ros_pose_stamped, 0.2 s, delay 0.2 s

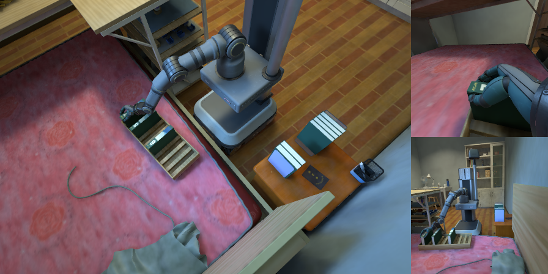R 621 -293 130, 78 -7 -63, -6 -100 5, 25, tips 12 21 104, 18 58 105, 3 59 105. Base. Camera 555 509 1135, -20 -35 -92, -77 64 -8
pose: {position: {x: 0.6209, y: -0.2932, z: 0.1297}, orientation: {x: 0.902, y: -0.016, z: 0.430, w: 0.034}}
gripper: {position: 0.0247}
thumb: {thumb_x: 0.0124, thumb_y: 0.0209, thumb_z: 0.1042}
index: {index_x: 0.0175, index_y: 0.0575, index_z: 0.1051}
middle: {middle_x: 0.0029, middle_y: 0.0587, middle_z: 0.1051}
base: {forward: 0.0000, left: 0.0000, turn_left: 0.000}

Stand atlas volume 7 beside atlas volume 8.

pose: {position: {x: 0.5889, y: -0.2936, z: 0.1929}, orientation: {x: 0.885, y: -0.018, z: 0.464, w: 0.032}}
gripper: {position: 0.0096}
thumb: {thumb_x: 0.0157, thumb_y: 0.0464, thumb_z: 0.0950}
index: {index_x: 0.0170, index_y: 0.0412, index_z: 0.0996}
middle: {middle_x: 0.0041, middle_y: 0.0479, middle_z: 0.1022}
